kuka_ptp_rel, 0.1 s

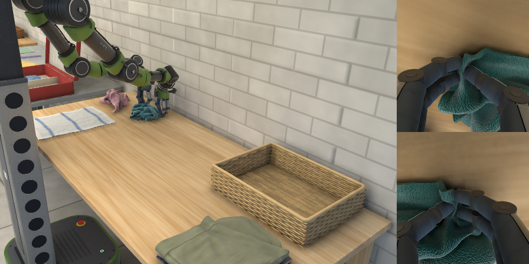R joints -21 38 42 39 -70 98, 632 54 17, 0 -2 -100, 3 -100 2, 0, tips 0 -19 143, 12 -2 145, -12 -1 144. L joints 8 23 66 39 -85 95, 620 223 19, 0 1 -100, 25 -97 -1, 1, tips 0 9 145, 12 -9 146, -12 -10 147. Torso joints 670. Base. Camera -402 -1614 777, 56 73 -41, 80 -60 2

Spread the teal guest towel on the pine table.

R: PTP_REL {A1 -0.06, A2 -0.10, A3 0.25, A4 -0.04, A5 -0.08, A6 0.15}
L: GRIP(0.0)
